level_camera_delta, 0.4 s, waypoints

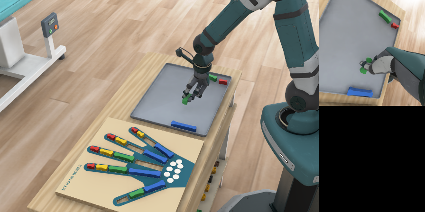R 114 940 1173, -42 80 -43, 56 60 57, 0, tips 47 47 118, 20 47 120, 5 41 64. Base. Camera 1001, 0 64 77, 100 0 0

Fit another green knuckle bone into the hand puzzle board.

R460500440500445500500t499501500i500499499m500499500 B500500500
